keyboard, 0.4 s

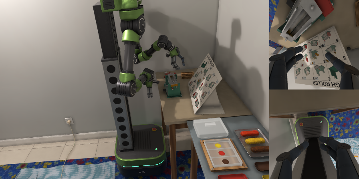R 22 884 1418, -1 100 -4, -1 -4 -100, 28, tips 0 -24 146, 12 22 147, -12 22 147. L 277 656 1427, 31 86 -40, 75 3 66, 61, tips 0 39 145, 12 -39 147, -12 -38 146. Base. Camera 1659, -6 50 86, 99 12 0

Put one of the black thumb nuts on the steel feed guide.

L> d44 r12 w42 k15 q26 l7
